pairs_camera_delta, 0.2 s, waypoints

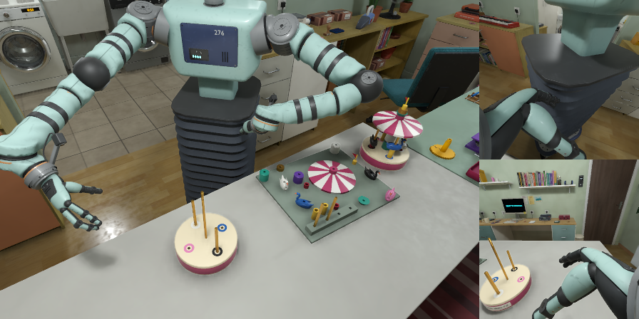R -325 108 647, 66 39 64, 30 64 -71, 81, tips 13 -10 103, 18 89 104, 3 90 105. L 68 -106 1027, 43 13 89, 90 -4 -43, 81, tips 13 11 103, 20 -89 105, 6 -89 105. Base. Camera 711, 2 -76 -65

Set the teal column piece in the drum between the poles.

R: position x=+1 y=-1 z=+0 rotation rx=+0.0 ry=-0.1 rz=+0.1 thumb thumb_x=+0 thumb_y=+0 thumb_z=+0 index index_x=+0 index_y=+0 index_z=+0 middle middle_x=+0 middle_y=+0 middle_z=+0 | L: position x=-14 y=+15 z=-8 rotation rx=-7.1 ry=-12.4 rz=+17.3 thumb thumb_x=+0 thumb_y=+0 thumb_z=+0 index index_x=+1 index_y=+0 index_z=-1 middle middle_x=+0 middle_y=+0 middle_z=+0 | base forward=+0 left=+0 turn_left=+0.0
